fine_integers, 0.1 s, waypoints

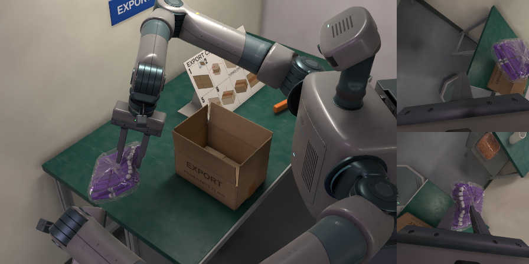R 580 -102 367, 27 3 -96, 94 -22 25, 42. L 646 115 289, -10 -47 -88, -18 -86 48, 0. Base. Camera 501 790 1204, -9 -76 -64, -99 12 0
57984,-10197,36743,23264,18589,3464,4165,64601,11531,28871,26341,-2735,-659,0,0,0,0

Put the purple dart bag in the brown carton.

57900,-10203,36811,23254,18576,3487,3983,64604,11481,28862,26384,-2827,-769,38,-2,-4,-5
